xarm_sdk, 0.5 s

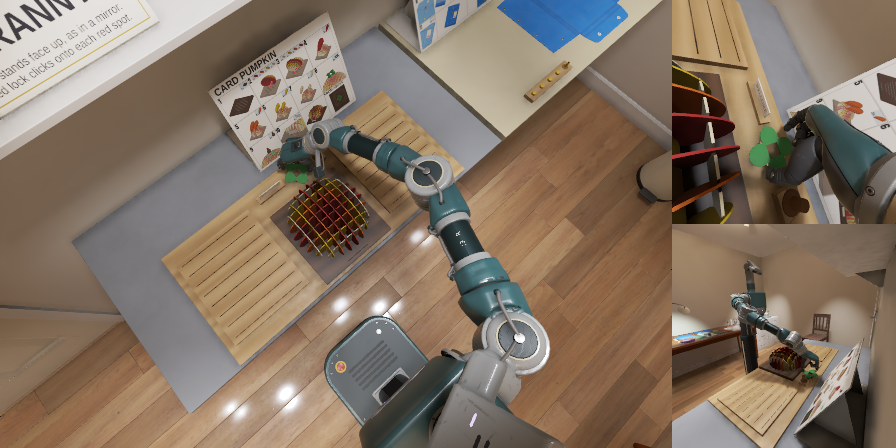R 712 -189 57, -1 0 -100, 70 72 -1, 46, tips 15 5 124, 15 88 126, 6 44 74, -9 40 66, -21 39 59. Base. Camera 274 37 1082, 20 -19 -96, -65 -76 1
arm.set_servo_cartesian([712.3, -188.5, 57.3, -179.6, -0.3, 135.7])
arm.set_gripper_position(406)
arm.move_thumb(15.2, 5.1, 124.5)
arm.move_index(14.8, 88.0, 125.5)
arm.move_middle(6.1, 43.9, 74.2)
arm.move_ring(-9.5, 40.4, 66.2)
arm.move_little(-20.8, 38.8, 59.4)
base.move(0.0, 0.0, 0.0)

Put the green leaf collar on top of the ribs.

arm.set_servo_cartesian([712.8, -187.9, 32.4, -179.8, 0.0, 135.4])
arm.set_gripper_position(404)
arm.move_thumb(14.8, 5.6, 124.7)
arm.move_index(14.8, 88.1, 125.5)
arm.move_middle(5.8, 43.3, 73.4)
arm.move_ring(-9.5, 40.5, 66.3)
arm.move_little(-20.6, 38.6, 59.4)
base.move(0.0, -0.1, 0.0)
